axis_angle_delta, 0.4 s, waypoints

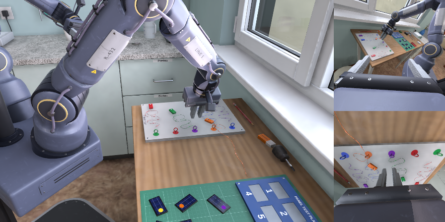R 431 -381 52, 24 28 -93, -75 66 0, 16. L 379 51 249, -4 -93 -38, -95 -7 29, 110. Camera -228 -743 500, 69 51 -50, 60 -80 0

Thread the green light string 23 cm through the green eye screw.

right position: -0.4 -0.2 -3.6; rotation: 0.52 -0.55 0.65 2.7; gripper: 1.3
left position: 0.0 0.0 0.0; rotation: -0.28 -0.83 -0.48 0.1
